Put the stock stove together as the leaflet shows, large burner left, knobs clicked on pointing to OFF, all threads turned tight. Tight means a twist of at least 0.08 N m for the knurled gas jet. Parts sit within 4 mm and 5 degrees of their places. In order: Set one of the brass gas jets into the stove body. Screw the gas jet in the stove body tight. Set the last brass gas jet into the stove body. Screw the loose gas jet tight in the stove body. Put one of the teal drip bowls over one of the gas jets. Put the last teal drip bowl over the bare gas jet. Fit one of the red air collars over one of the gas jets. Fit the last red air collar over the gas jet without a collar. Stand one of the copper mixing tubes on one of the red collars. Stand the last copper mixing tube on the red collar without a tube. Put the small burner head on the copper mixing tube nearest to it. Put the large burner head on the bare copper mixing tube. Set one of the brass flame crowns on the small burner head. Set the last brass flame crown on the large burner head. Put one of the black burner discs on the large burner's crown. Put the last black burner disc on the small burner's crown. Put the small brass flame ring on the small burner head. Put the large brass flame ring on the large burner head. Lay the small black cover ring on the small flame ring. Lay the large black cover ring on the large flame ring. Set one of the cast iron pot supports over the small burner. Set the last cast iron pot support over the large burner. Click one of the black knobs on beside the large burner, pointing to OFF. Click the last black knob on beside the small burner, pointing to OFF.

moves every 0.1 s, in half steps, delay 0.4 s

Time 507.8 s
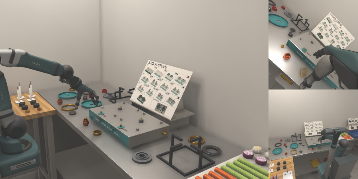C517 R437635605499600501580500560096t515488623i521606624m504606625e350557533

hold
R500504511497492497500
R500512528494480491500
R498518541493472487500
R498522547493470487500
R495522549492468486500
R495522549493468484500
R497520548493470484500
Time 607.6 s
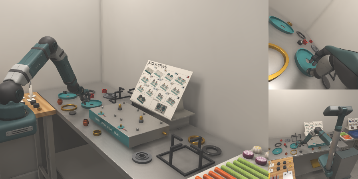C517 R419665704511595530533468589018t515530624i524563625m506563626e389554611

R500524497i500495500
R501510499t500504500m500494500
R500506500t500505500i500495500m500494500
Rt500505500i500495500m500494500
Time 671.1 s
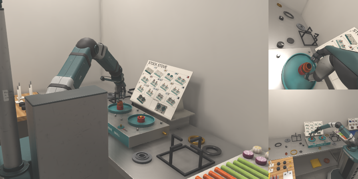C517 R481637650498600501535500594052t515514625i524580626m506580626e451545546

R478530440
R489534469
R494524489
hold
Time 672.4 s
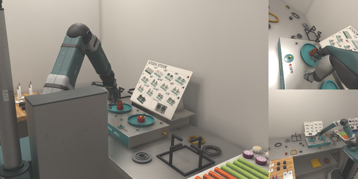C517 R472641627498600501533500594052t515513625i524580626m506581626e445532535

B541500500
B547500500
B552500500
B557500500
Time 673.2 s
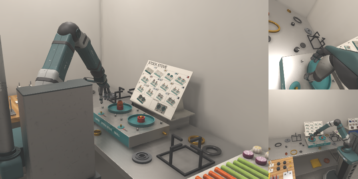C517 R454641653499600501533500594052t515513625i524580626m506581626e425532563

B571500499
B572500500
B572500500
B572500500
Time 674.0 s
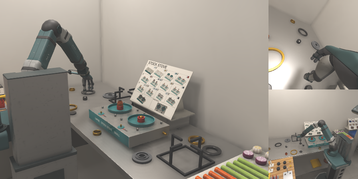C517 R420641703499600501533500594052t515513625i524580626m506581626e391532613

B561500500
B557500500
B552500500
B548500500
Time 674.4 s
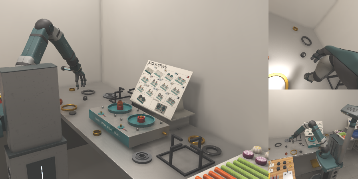C517 R402642728499600500533500594052t515513625i524580626m506581626e374532637

B542500499
B536500499
B530500500
B524500500
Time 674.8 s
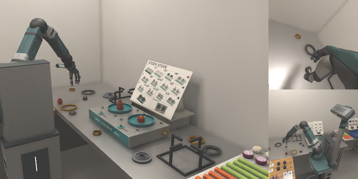C517 R388642748499600500533500594052t515513625i524580626m506581626e361532657

B517500500
B510500500
hold
hold
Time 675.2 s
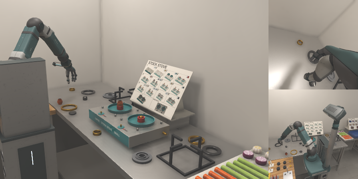C517 R380642760499600500533500594052t515513625i524580626m506581626e353532668

hold
hold
R499502499
R494510480
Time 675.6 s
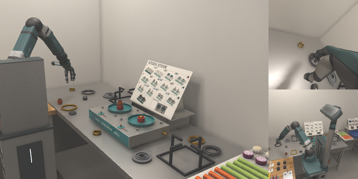C517 R378641763499600500533500594052t515513625i524580626m506581626e351532670

R488520459
R479530439
R474540425499498499500
R472544415
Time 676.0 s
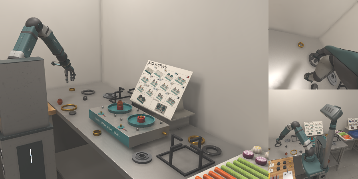C517 R378642762499600501533500594052t515513625i524580626m506581626e351532669

R471544414
R471542416
R474542422
R479534439499498499500
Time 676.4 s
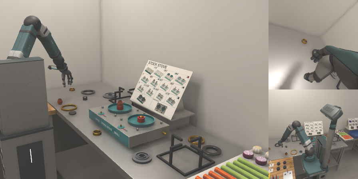C517 R373649748499600500533500595052t515513625i524580626m506581626e350529665

R485522456
R492510477
hold
R500502500
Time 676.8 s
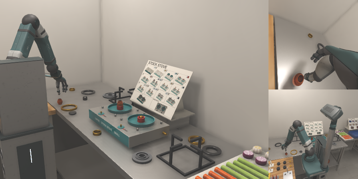C517 R367658730499600500532500595052t515513625i524580626m506581626e349527664

hold
R500502500
R500514500
R503528500
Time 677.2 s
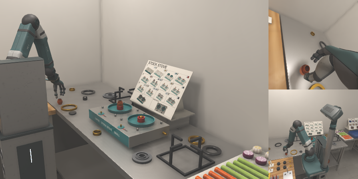C517 R366660726500600500532500595052t515513625i524580626m506581626e349527663

R503536500
R500536500t500506500i500495500m500495500
R499532499
R500526500i500495500m500495500
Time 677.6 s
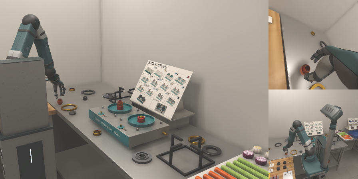C517 R366662726500600500532500595052t515513625i524580626m506581626e350529666

R500516500t500505500i500494500m500494500
R500508500t500504500i500494500m500494500
Rt500504500i500494500m500494500
Rt500500499i500494500m501494500
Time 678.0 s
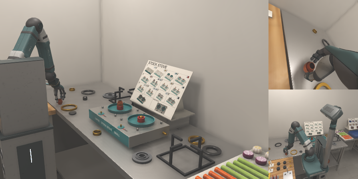C517 R366670726500600500532500595043t515518625i524576626m506576626e352534672

Ri500494500m501494500
Rt500505499i500497499m500498499
Rt501512498i500497498m500498498
Rt501518497i499496498m499497498
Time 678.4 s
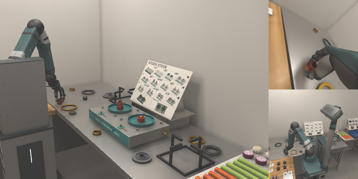C517 R366672726500600500532500595034t515521625i524570626m506570626e352535673

Rm500495498
Rt501514498i499493499
hold
hold
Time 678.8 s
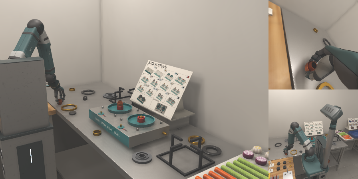C517 R366672726500600500532500595032t515522624i524568625m507569625e352535673

R500480500
R500460500t501509498i499495499m499495499
R501444499
R506434497500502500500
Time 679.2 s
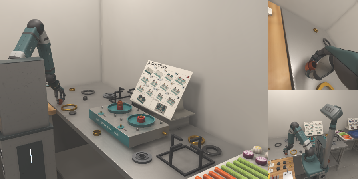C517 R366672726500600500532500595031t515523625i524569626m507569625e352535673

R520424492500506500500t502511498m500495498
R533418485500510500500t502513497i499494498m500494497
R541424479500512500500i499493498
R545436478500514500500m500494498
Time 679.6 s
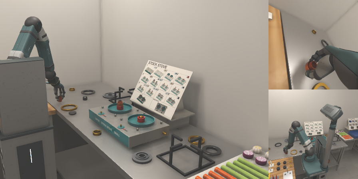C517 R366663726500600500532500595031t515522625i524569626m506569626e350527664

R541452482499512501500t500513497
R534468486499508501500
R520484492500504500500
hold
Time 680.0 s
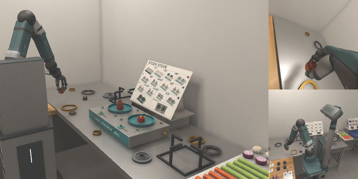C517 R373646722500600501539499592031t516523624i524568625m506569625e347519648

hold
R501500499500500500500
hold
hold
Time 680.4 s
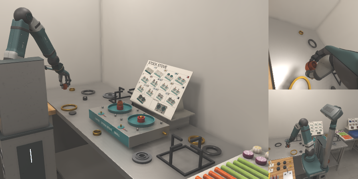C517 R379640720499600500544500590031t515523624i524568625m506569625e346518644

B500500498
B500500492
B500500482
B500500472
R503498500 B500500464
B500500456
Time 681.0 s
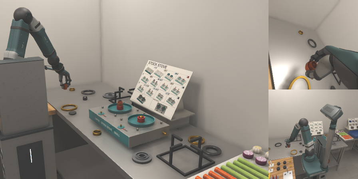C517 R379640720500600500545500590031t515523624i524568625m506569625e347518644

B500500448
B500500441
B500500435
B500500430
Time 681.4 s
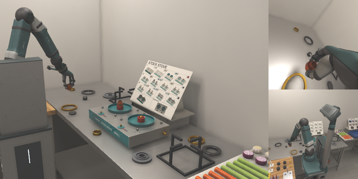C517 R390640716500600500553500585031t515523624i524568625m506569625e351518643

B500500426
R501498499 B500500423
B500500420
R501500499500500500500 B500500419
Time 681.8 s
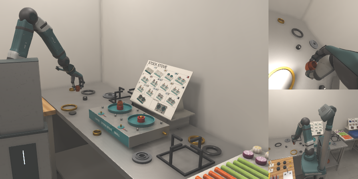C517 R409640705500600500567500574031t515523624i524568625m506569625e358518641

B500500419
B500500420
B500500422
B500500425
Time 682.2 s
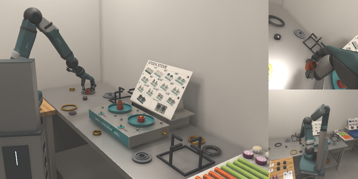C517 R431640687500600500583500556031t515523624i524568625m506569625e365518637

R500498500 B500500429
B500500435
B500500441
B500500448
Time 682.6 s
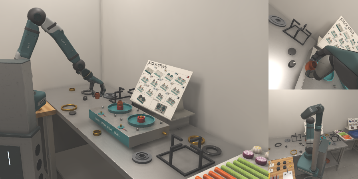C517 R447640664500600500594500534031t515523624i524568625m506569625e372518631

B500500455
R499498501 B500500464
B500500472
B500500481
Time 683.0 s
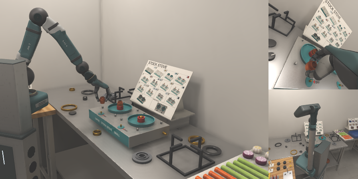C517 R456640643500600500599500516031t515523624i524568625m506569625e376518625

R500500500 B500500491
hold
hold
R504498499 B500500500
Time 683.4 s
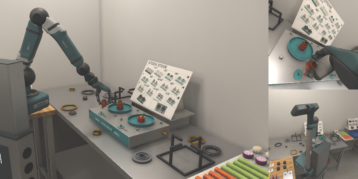C517 R459640631500600500600500505031t515523624i524568625m506569625e377518622

R521496490500502500500
R540494481500506500500
R562490469500508500500
R581488462500510500500
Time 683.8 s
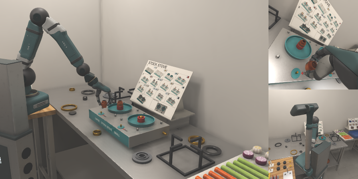C517 R460640630500600500600500504031t515523624i524568625m506569625e377518622

R589486457500510500500
R591486455500510500500
R591486455500510500500
R591486455500510500500
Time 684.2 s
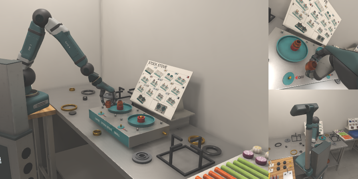C517 R470639625500600501600500500031t515523624i524568625m506569625e385521620

R591488455501508499500
R589492457500508497500
R585502458499506499500
R575514462500506500500
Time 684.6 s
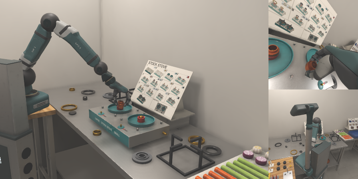C517 R490636616499600501600501492031t515523624i524568625m506569625e396527617

R547528476
R518534490
R503522497
hold
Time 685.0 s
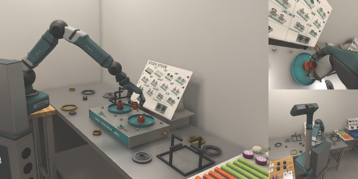C517 R510636607498600502599502487031t515523624i524568625m506569625e408537614

hold
hold
R499508501
R499516501
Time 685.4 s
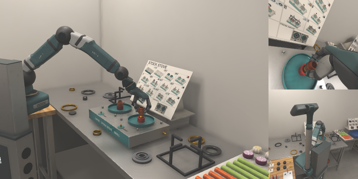C517 R514641605498600502599502486031t515523624i524568625m506569625e412541613

R500516500
R500514500
R500514500
R499514501
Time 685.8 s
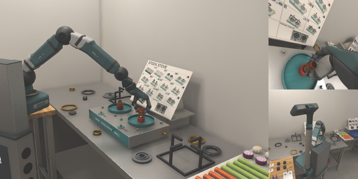C517 R514643605499600502599501486031t515523624i524568625m506569625e413541613

hold
hold
R500498500
hold
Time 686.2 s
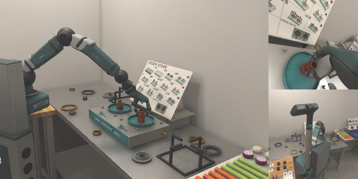C517 R514646605499600502599501486031t515523624i524568625m506569625e414543613

hold
R500502500
R500504500t502513497
R501506501
R501504501
R500502500
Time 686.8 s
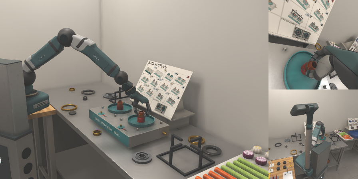C517 R514647605499600502599501486031t515523624i524568625m506569625e414543613

Rt501510498i499495499m500496499
Rt500503500i500498500m500499500
Rt500499500i500501500m500501500
Rt500497500i500503500m500503500
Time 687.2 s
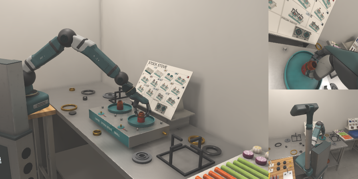C517 R514648605499600502599501486031t516523624i524568625m506569625e415544613

Rt500496500i500505500m500506500
Rt500493500i500509500m500509500
Rt500495500i500507500
Rt500498500m500504500
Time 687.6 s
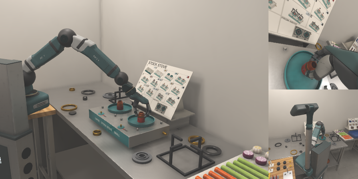C517 R514648605499600502599501486034t516521625i524569626m506569625e415544613

hold
hold
hold
hold
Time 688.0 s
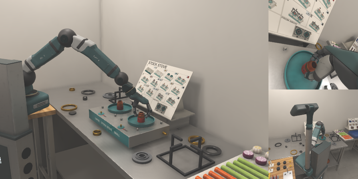C517 R514648605499600502599501486048t516515625i524578626m506578625e415544613

R500478500
R500458500
R499450501
R499458501
R500474500
hold
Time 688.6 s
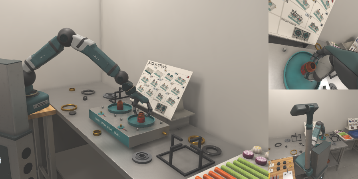C517 R514644605499600502599501486048t516515625i524578626m506578625e413542613

hold
hold
Rt499498500i500503500
Rt499487501i500516498m500509500
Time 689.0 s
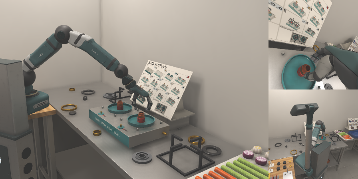C517 R514638605499600502599501486048t516515625i524578626m506578625e411539613

Rt499469496i499535491m500527496
Rt500458487i498544484m499538491
Rt500462482i497532486m498541484
Rt500476484i498520488
Rt500490491m499515491
Rt500496496
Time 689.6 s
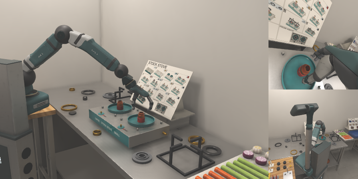C517 R514638605499600502599501486096t515488622i523610619m506602622e411539613

hold
R499502487499502499500t500507507i500488510m500489510
R499504465499506499500t500512510i500488510
R500508438500510500500i500488510m500488510
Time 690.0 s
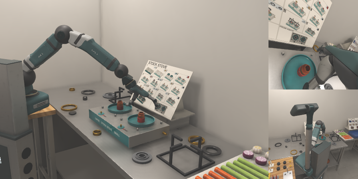C517 R514638605499600502599501486096t515465607i521629607m504629609e411539613

R501510412500514500500t500509505i500487508m500486508
R499512400499516499500t500505503i500487508m500487507
R498512395499516499500t500504502i500494503m500494503
R498512393499516499500t500503502i500495503m500496502
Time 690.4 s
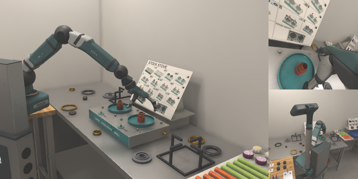C517 R514639598499600502598501482096t515474615i521619616m505619618e411540611

R497514391497516500500t500505502
R497514391497514500500t500508504
R498516393499514499500t500499499i500497501
R499528397499514499500t501500500i500499500
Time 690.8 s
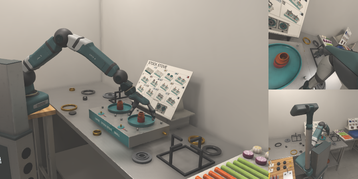C517 R514642576500600501595500470096t515480619i521607624m505609624e413544602

R498544401499512499500t500502501
R498560418499510499500t500507503i500498501m500498501
R499574439499508499500t500502501i500501499m499500500
R497574463t500501500m500499500
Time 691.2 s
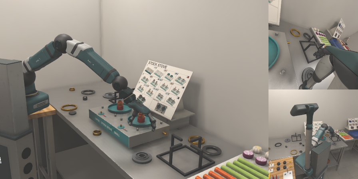C517 R514646553500600500592500460096t515483620i521604625m505607625e415551592

R497562483t500501501i500502500m500501500
R499540493
R499518499
Rt500501500
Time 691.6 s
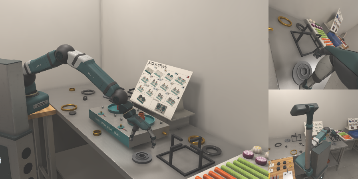C517 R514661540500600500589500454096t515487622i521604624m504606625e419564585

Rt500499500
R500498500500500500500
R500508500t500499500
R499526501
